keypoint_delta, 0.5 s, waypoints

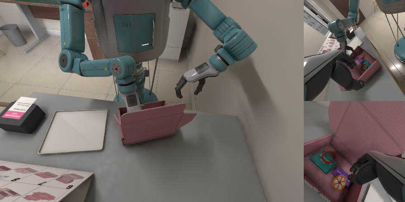R -43 502 321, -4 99 15, 30 15 -94, 10, tips 15 35 124, 21 59 125, 4 60 125. L 164 397 374, 0 100 -7, 99 1 17, 52, tips 16 -14 124, 21 -81 126, 4 -80 125. Base. Camera 1333, 4 77 63, 100 -5 0

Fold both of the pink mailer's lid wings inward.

R481456526463503501536502446t500478500i500521500m500520500 L500502492505500498496500498t500500500i500500500m500499500
